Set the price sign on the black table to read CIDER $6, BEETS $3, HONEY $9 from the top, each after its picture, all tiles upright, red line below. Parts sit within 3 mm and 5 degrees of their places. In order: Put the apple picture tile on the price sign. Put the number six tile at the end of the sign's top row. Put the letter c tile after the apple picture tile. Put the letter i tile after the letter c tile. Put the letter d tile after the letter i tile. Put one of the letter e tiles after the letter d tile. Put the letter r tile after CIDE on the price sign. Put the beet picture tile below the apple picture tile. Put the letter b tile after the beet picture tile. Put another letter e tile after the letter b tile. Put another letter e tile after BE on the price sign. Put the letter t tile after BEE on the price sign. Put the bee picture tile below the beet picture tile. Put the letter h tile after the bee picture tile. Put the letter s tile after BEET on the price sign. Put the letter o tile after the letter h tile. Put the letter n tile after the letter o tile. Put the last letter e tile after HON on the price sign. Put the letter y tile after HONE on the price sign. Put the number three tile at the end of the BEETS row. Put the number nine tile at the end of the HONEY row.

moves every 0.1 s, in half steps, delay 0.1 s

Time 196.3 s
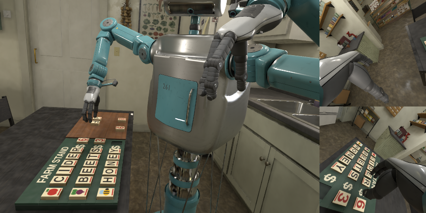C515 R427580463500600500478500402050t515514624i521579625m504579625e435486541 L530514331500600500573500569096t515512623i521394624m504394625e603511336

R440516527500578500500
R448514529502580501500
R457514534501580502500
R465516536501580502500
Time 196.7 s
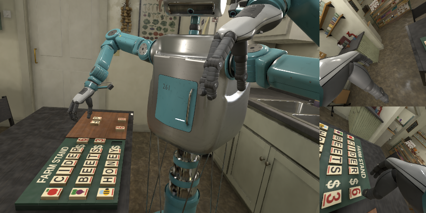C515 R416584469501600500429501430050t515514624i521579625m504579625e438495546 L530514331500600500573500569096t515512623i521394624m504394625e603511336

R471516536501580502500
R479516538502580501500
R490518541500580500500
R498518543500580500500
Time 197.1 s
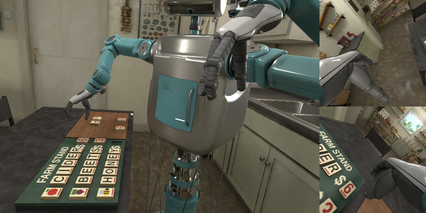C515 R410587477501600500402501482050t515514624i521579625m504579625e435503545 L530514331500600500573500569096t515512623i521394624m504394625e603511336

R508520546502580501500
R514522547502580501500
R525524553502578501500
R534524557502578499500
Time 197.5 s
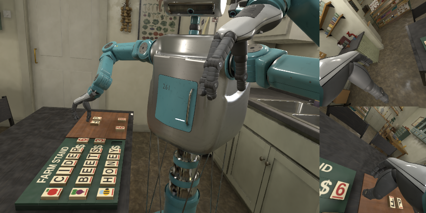C515 R412592486500600499408500539050t515514624i521579625m504579625e434513542 L530514331500600500573500569096t515512623i521394624m504394625e603511336

R546528565502580499500
R559530569502580501500
R574534577502574501500
R585536580501566498500
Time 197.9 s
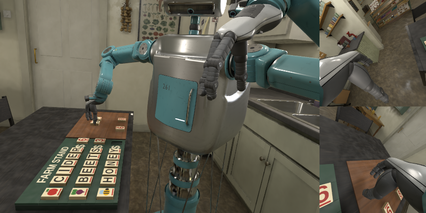C515 R423598500500600499445500583050t515514624i521579625m504579625e434516542 L530514331500600500573500569096t515512623i521394624m504394625e603511336

R587536581501554498500
R586534576502540501500
R578532568502526501500
R567528556500514500500
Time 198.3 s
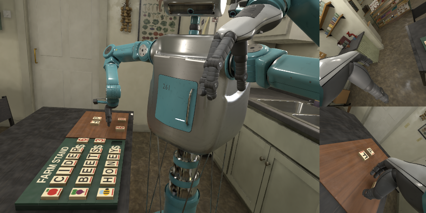C515 R442605517500600500478500597050t515514624i521579625m504579625e436513545 L530514331500600500573500569096t515512623i521394624m504394625e603511336

R549520541
R530512525501502498500
R515506513
hold
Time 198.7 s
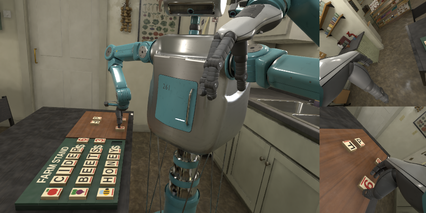C515 R451609524500600500482500598050t515514624i521579625m504579625e437513546 L530514331500600500573500569096t515512623i521394624m504394625e603511336

hold
hold
R501508498500498500500
R502516499
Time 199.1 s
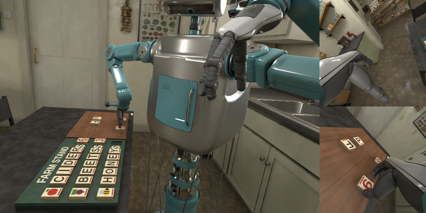C515 R451610525500600500482500598050t515514624i521579625m504579625e437514546 L530514331500600500573500569096t515512623i521394624m504394625e603511336

R502520499
R500520500t500503500i500497500m500497500
R500516500t500505500i500495500m500495500
R500510500t500505500i500495500
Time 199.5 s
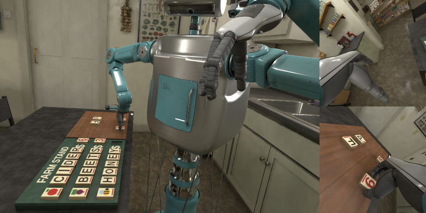C515 R452614524500600500481500598045t515517624i521577625m504576625e438518546 L530514331500600500573500569096t515512623i521394624m504394625e603511336

Rt500504500i500495500m500495500
R500500500t500504500i500496500
R500490500t500499500i500499500m501500500
R500480500500502500500t501510498i499494499m500498499
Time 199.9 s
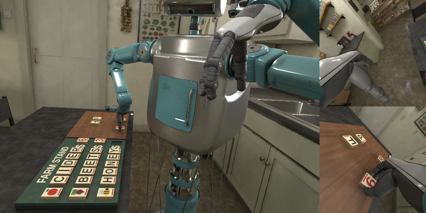C515 R452614524500600500481500598038t515519624i521573626m504573625e438517546 L530514331500600500573500569096t515512623i521394624m504394625e603511336

R495470495500510500500t502521495i499488497m500494498
R491466489500524500500t502524494i499485496m500492498
R484468483500544500500t501520495i500486496
R480472476500562500500
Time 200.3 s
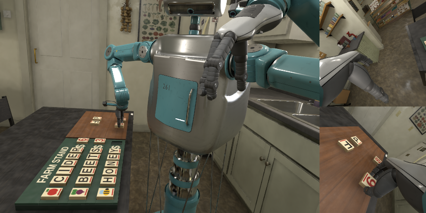C515 R450607522500600500499500600035t515522624i521571625m504572625e436512545 L530514331500600500573500569096t515512623i521394624m504394625e603511336

R475480470500574500500t501518496i500487497
R474486466500582500500t501517497i500489498m500494499
R475490464500586500500t501515497i500490498m500495499
R477494462500588500500t501514497i499491498
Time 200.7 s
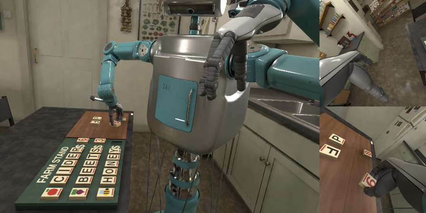C515 R444604516500600500555500583035t515522624i522571625m504572625e435509544 L530514331500600500573500569096t515512623i521394624m504394625e603511336

R480498461498588499500t501512498i499492499m500496499
R482500460498586499500t500511498i500493499
R484500460501586498500t500510498
R489500459500586500500t500509498i500494498m500497499
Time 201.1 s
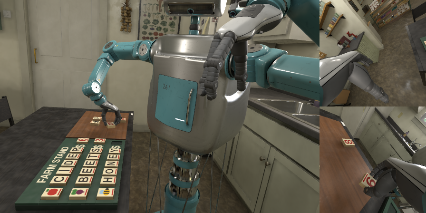C515 R440603507500600500594500533036t515521624i521571626m504572625e435509544 L530514331500600500573500569096t515512623i521394624m504394625e603511336

R494500457500586500500t500508499i500495499
R498500456498586499500t500508499
R500500454498586499500t501510498i500494499
R505500454500586500500t501511498
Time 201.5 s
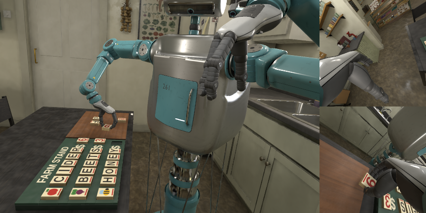C515 R439603497500600500595500469036t515521624i521571625m504572625e435504545 L530514331500600500573500569096t515512623i521394624m504394625e603511336

R514500450500586500500
R524500446498586499500
R534500445498586499500
R542502447500578500500
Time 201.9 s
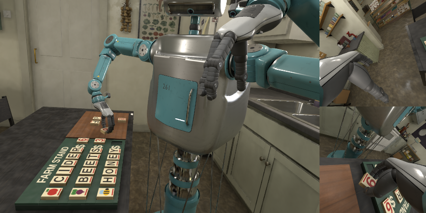C515 R443604486500600500558500418036t515521624i522571625m504572625e436499545 L530514331500600500573500569096t515512623i521394624m504394625e603511336

R536502462500552500500
R523500477498524499500
R512500487498510499500e498502499
R505500495499510502500e494496492
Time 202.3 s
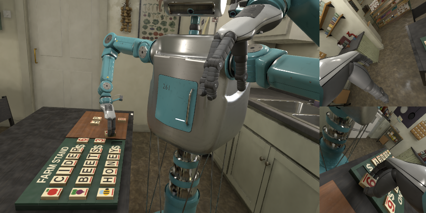C515 R448604481500600500535500406036t515521624i522571625m504572625e435498544 L530514331500600500573500569096t515512623i521394624m504394625e603511336

R502500501501510504500
R508500494501508502500e468476460
R517500484499506498500e459484445
R520500481497506495500e466494451
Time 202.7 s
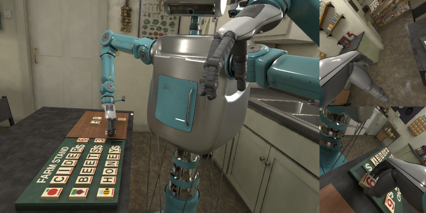C515 R449604479499600501528501404036t515521624i522571625m504572625e430495537 L530513331500600500573500569096t515512623i521394624m504394625e603511336

R516500486497508497500e477498464
R510502493500510500500e482502468
R510504493500510500500e486504477
R511502491500508500500e490508483
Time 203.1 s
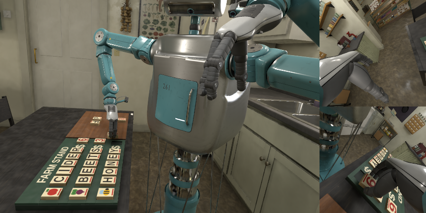C515 R452604477500600500522500402036t515521624i522571625m504572625e425494530 L530514331500600500573500569096t515512623i521394624m504394625e603511336

R510500493500508500500e493506488
R513504491500510500500e491512487
R521510485500514500500e486526484
R521514485500514500500e489532487 Le506498502
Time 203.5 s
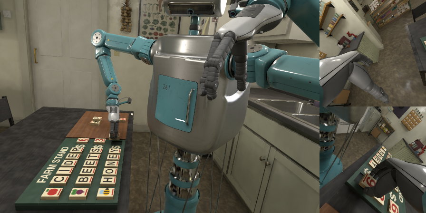C515 R455605474500600500514500401036t515521624i522571625m504572625e423497527 L530513331500600500573500569096t515512623i521394624m504394625e603511336

R510516493e495526495
R502512499500502500500e499514502
Re499504502
hold
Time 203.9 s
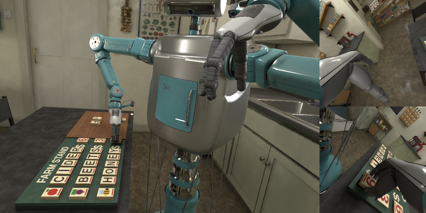C515 R457608473500600500511500401036t515521624i522571625m504572625e422501526 L530513331500600500573500568096t515512623i521394624m504394625e603510336

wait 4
R502500501
hold
hold
hold
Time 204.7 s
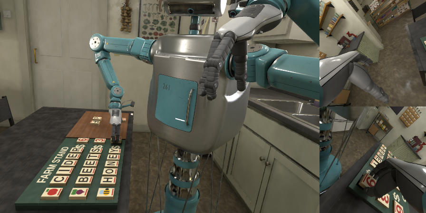C515 R457608473500600500511500401036t515521624i522571625m504572625e422501526 L530514331500600500573500569096t515512623i521394624m504394625e604510336

R502504501
R504510501
R504516501e506520514
R502516501t501508499i499495499e516524532
R500510500t500503500i500498500m500499500e523522542
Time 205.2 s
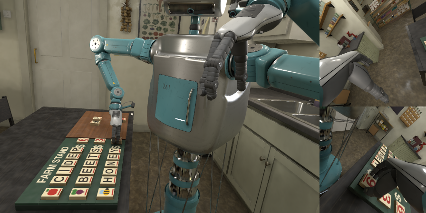C515 R457610473500600500511500401036t515521624i521571625m504572625e424505529 L530514331500600500573500569096t515512623i521394624m504394625e604510336

R498504499t500499500i500501500m500501500e527518543
Rt500499500i500501500m500502500e522514531
Rt500498500i500502500m500502500
R500494500t500498500i500503500m500503500
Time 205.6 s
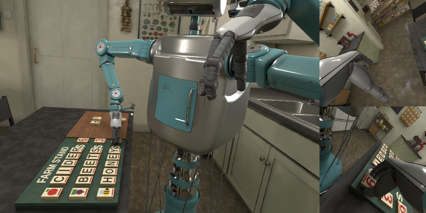C515 R457611473500600500511500401039t515519625i521573625m504574625e428507536 L530514331500600500573500569096t515512623i521394624m504394625e603511336

R500486500t500495500i500506500m500505500
R494472498
R488462497t500499500i500501500m500501500
R476454495t500495500i500505500m500505500
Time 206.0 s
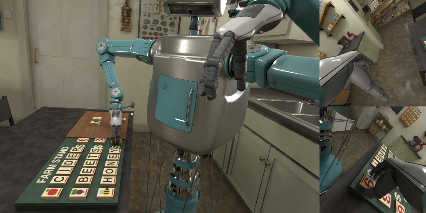C515 R456607473500600500511500401049t515515625i521578625m504578625e428501535 L530513331500600500573500569096t515512623i521394624m504394625e603511336

R466452497t500490500i500510500m500511500
R459454497t500485500i500515500m500515500
R459460497
R466472497
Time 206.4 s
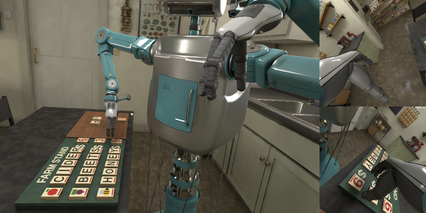C515 R449597473500600500511500401073t515503625i521591626m504591626e429489534 L530514331500600500573500569096t515512623i521394624m504394625e603511336

R476482497
R488492499
hold
hold
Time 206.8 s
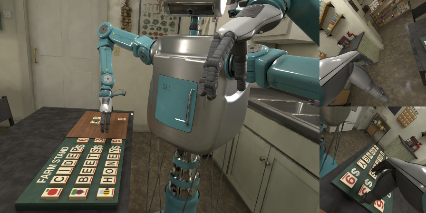C515 R445594472500600500511500401080t515499625i521594626m504594625e430486535 L530514331500600500573500569096t515512623i521394624m504394625e603511336

R493490504t500497500i500504500m500504500
R485480510t500491499i500506500m500509500
R476468518i500509499m501509500
R468460524t501494499
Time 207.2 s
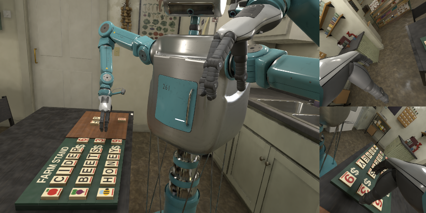C515 R443591474500600500511500401092t515493624i521599625m504600626e434483539 L530514331500600500573500569096t515512623i521394624m504394625e603511336

R462450531
R457442534m500501500
R457440534
R458444532
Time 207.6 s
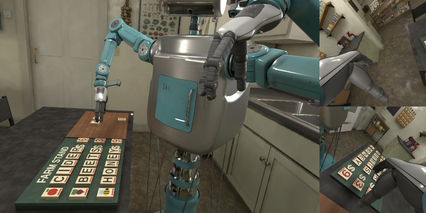C515 R435580480500600500511500401096t515489623i521604625m504604625e447477548 L530514331500600500573500569096t515512623i521394624m504394625e603511336

R466456524
R479472517
R487484509
hold
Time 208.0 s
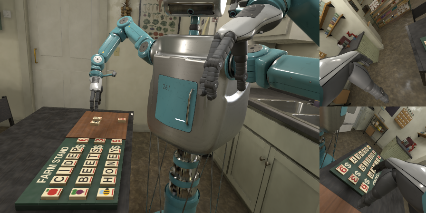C515 R429572485500600500511500401096t515489623i521604625m504604625e453474551 L530514331500600500573500569096t515512623i521394624m504394625e603511336

hold
hold
hold
hold
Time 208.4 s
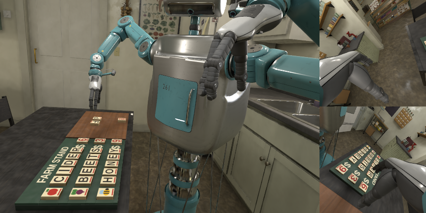C515 R428571485500600500511500401096t515489623i521604625m504604625e453474551 L530514331500600500573500569096t515512623i521394624m504394625e603511336

hold
hold
hold
hold
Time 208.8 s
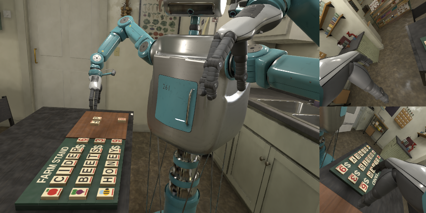C515 R428571485500600500511500401096t515489623i521604625m504604625e453474551 L530514331500600500573500569096t515512623i521394624m504394625e603511336

hold
